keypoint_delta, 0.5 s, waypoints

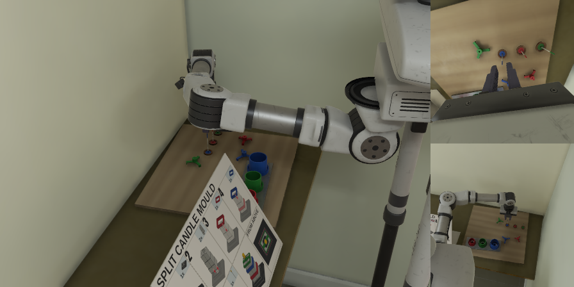R -59 874 1367, 0 100 -1, 24 1 97, 20. Base. Camera 988, -2 57 82, 100 4 0

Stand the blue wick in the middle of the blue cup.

R499535499499500502499499502 B500500500
